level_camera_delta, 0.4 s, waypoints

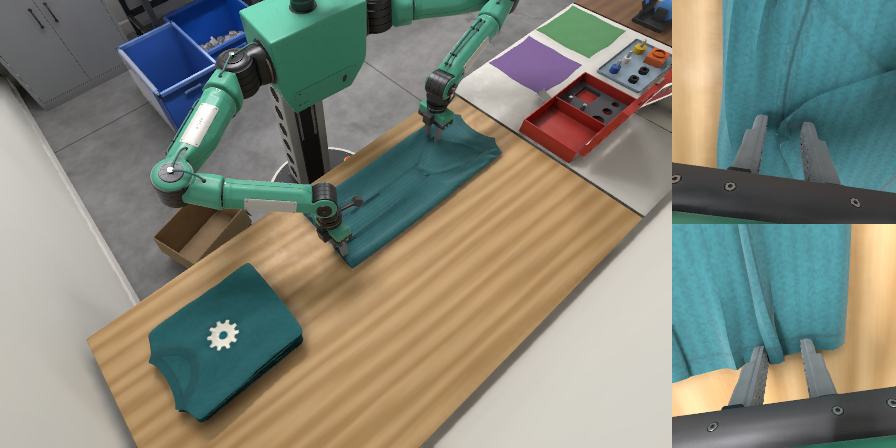R -60 1054 548, 14 98 -16, 62 -21 -75, 32. L 265 1047 973, 2 100 -3, 63 -4 -78, 32. Base. Camera 1900, -6 86 51, 100 7 0

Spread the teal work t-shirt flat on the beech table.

R500503500500500500500 L497499504519500516500 B500500500
